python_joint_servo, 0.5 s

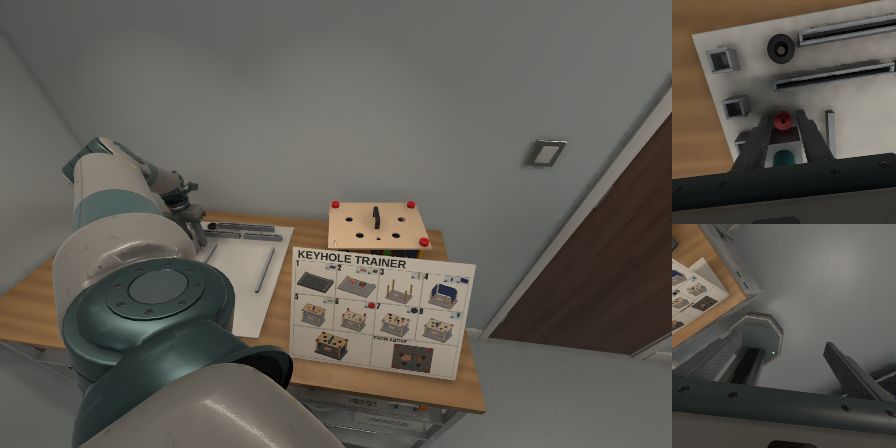R joints 130 47 -98 115 -57 98 -112, 467 -233 502, 0 0 -100, 0 -100 0, 128. L joints 70 90 -131 45 -38 52 -22, 197 928 22, 0 0 -100, 66 -75 0, 40. Torso joints 836. Base. Head 47 41. Camera 111 65 720, 51 55 -66, 74 -68 0
right.servo_j([2.264, 0.828, -1.718, 2.011, -0.992, 1.702, -1.953])
right.gripper.move(0.128)
left.servo_j([1.230, 1.564, -2.294, 0.789, -0.667, 0.899, -0.386])
left.gripper.move(0.040)
torso.move(0.836)
base.move(0.000, 0.000, 0.000)
head.move(0.828, 0.715)

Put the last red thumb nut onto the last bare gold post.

left.servo_j([1.225, 1.559, -2.297, 0.783, -0.656, 0.901, -0.392])
left.gripper.move(0.000)
